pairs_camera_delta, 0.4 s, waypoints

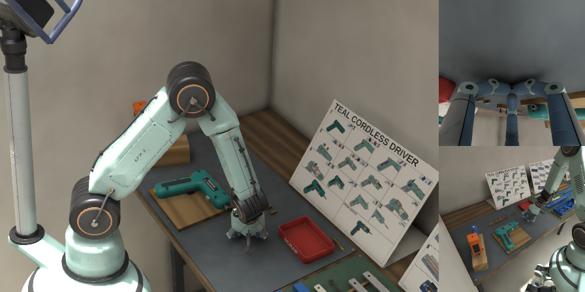R 77 239 1786, 0 39 92, -87 -46 20, 9, tips 0 -12 133, 11 6 133, -11 7 132. Base. Camera 1263, 0 -80 -59

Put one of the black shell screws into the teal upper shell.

position x=+0 y=+3 z=+2 grip=-1 thumb thumb_x=+0 thumb_y=+0 thumb_z=+0 index index_x=+0 index_y=-1 index_z=+0 middle middle_x=+0 middle_y=+0 middle_z=+0 | base forward=+0 left=+0 turn_left=+0.0
